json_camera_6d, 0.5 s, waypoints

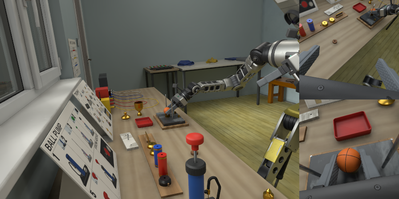R 100 69 1290, -76 65 1, -19 -24 95, 39. L 389 -66 728, -56 47 69, 68 -21 70, 110. Base. Camera 463, -8 -96 -25
{"right": {"position": [0.100, 0.069, 1.290], "rotation": [-0.621, -0.721, -0.309, -0.191, -0.244, 0.951], "gripper": 0.039}, "left": {"position": [0.389, -0.066, 0.728], "rotation": [-0.476, -0.856, 0.201, 0.681, -0.214, 0.700], "gripper": 0.110}, "base": [0.000, 0.000, 0.000]}

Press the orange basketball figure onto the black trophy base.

{"right": {"position": [0.100, 0.066, 1.289], "rotation": [-0.621, -0.721, -0.309, -0.191, -0.244, 0.951], "gripper": 0.029}, "left": {"position": [0.388, -0.066, 0.728], "rotation": [-0.477, -0.856, 0.201, 0.681, -0.215, 0.700], "gripper": 0.110}, "base": [0.000, 0.000, 0.000]}
